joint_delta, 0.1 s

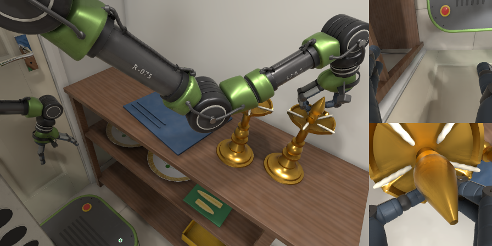R joints 37 43 80 -3 -91 -158, 600 -584 1063, 3 23 -97, -55 81 17, 8, tips 0 -13 130, 12 12 131, -12 12 131. L joints -10 -35 100 0 -95 0, 159 206 655, 17 -3 -99, -97 17 -17, 126, tips 0 75 145, 12 -74 147, -12 -74 147. Torso joints 652. Base. Camera -74 -597 1466, 62 42 -67, 61 -79 7

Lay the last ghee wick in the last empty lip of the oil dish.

R497519508498473501501t500500500i500499500m500500500 B500500500
